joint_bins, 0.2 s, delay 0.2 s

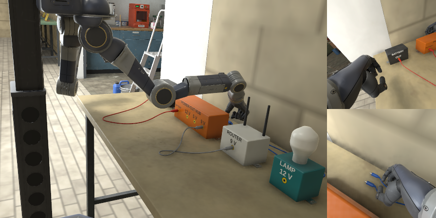R joints 10 53 -4 41 30 -68 -12, 681 -191 37, -15 35 -93, 99 13 -11, 6, tips 18 32 107, 18 62 108, 6 43 74, -10 40 66, -21 39 60. L joints 95 16 -28 132 68 -112 -10, 310 329 195, 22 -33 -92, -97 -9 -21, 5, tips 18 -32 106, 18 -62 108, 6 -43 74, -10 -40 66, -21 -39 59. Torso joints 632. Base. Camera -163 -1212 499, 43 85 -32, 90 -43 7

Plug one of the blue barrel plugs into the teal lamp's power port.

127 127 128 128 128 129 128 15 128 128 128 128 128 128 128 128 128 128 128 128 128 128 128 128 128 128 128 128 128 128 14 128 128 128 128 128 128 128 128 128 128 128 128 128 128 128 128 128 128 128
